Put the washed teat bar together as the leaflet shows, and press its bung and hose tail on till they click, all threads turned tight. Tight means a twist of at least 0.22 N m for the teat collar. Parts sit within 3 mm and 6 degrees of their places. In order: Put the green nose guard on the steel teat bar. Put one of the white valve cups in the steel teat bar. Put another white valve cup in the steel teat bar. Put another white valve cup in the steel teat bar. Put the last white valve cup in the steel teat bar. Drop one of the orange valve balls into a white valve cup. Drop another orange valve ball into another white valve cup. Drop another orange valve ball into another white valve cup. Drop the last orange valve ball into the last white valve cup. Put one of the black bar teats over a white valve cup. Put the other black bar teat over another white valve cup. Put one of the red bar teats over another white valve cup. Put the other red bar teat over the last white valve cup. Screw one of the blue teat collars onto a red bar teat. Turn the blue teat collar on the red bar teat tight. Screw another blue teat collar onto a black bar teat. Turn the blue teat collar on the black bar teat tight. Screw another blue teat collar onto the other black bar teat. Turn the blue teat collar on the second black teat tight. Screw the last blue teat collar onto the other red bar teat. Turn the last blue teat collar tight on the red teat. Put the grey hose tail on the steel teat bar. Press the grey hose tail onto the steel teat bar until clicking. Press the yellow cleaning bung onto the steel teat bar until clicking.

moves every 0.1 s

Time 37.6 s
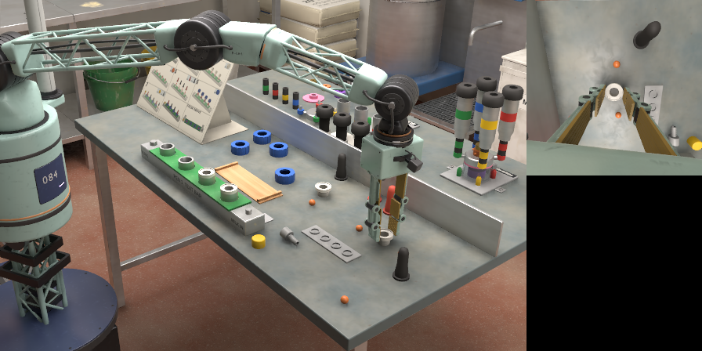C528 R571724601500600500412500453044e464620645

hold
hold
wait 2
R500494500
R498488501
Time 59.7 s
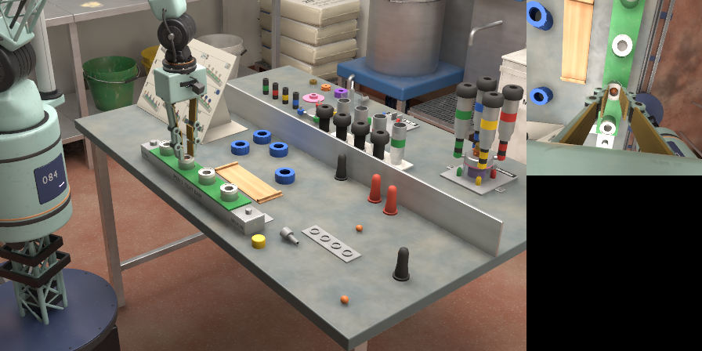C528 R442709680500600500421500439028e400514688

hold
hold
R500495500
R502489499500500500504
R513486492
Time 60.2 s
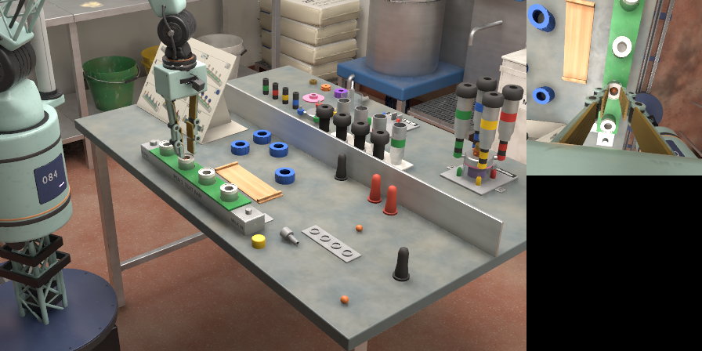C528 R443706679500600500421500439028e398513688

R527486484500502500500
R541491476500503501500
R551496471500504500500
R557502467500504500500
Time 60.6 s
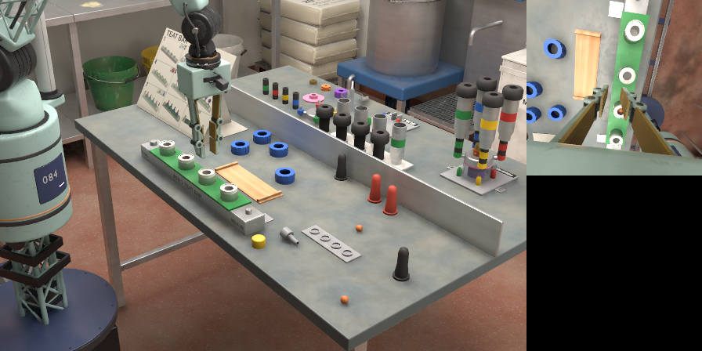C528 R462703669499600500418500442032e402516684

R558503467500503499500
R558504467499503498500
R557505467499503498500
R557506467498503498500
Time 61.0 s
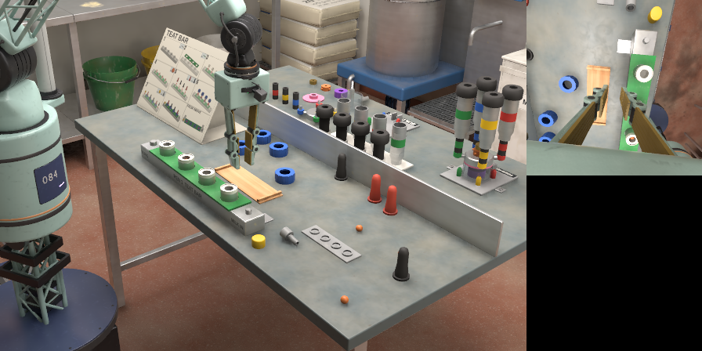C528 R486704655498600501416499446032e415526676

R558506466
R557505467499502497500
R557505467499503497500
R558506467
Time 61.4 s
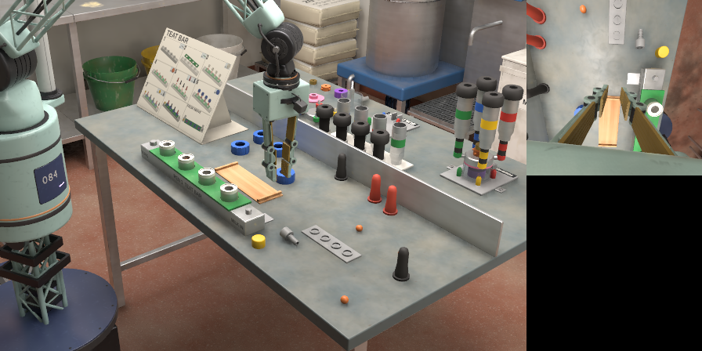C528 R511706641498600501414499449032e428540668

R558506468498502497500
R557506467498502497500
R557507467499502497500
R557509467
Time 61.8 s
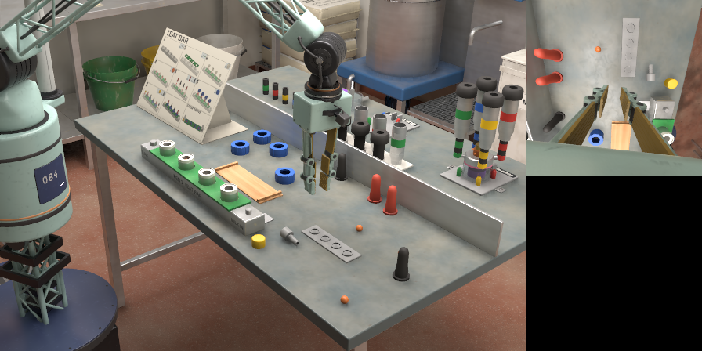C528 R535708627498600501413499451032e441558661

R557511468498501497500
R554518470498502497500
R547525474
R531528482
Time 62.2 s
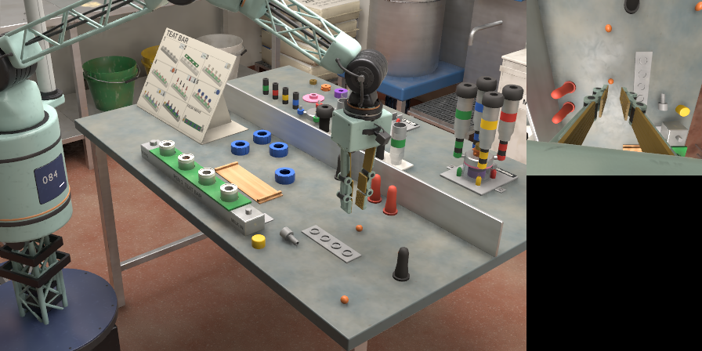C528 R556715615498600501412498453032e454583653

R515526492
R505518498
R502511500
hold
